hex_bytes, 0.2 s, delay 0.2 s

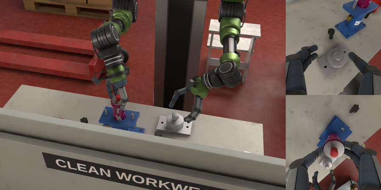R -93 791 868, 0 100 0, -49 0 87, 47, tips 0 -32 144, 12 31 146, -12 32 147. L 140 888 908, -59 70 -41, -58 -1 82, 79, tips 0 48 145, 12 -48 147, -12 -49 147. Base. Camera 1835, 0 66 75, 100 1 0

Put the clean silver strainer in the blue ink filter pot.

95C8C8712800800800BE58008008008008008008008008008416A87E58AD74267E7AE8007DF800800821800800823800800800800
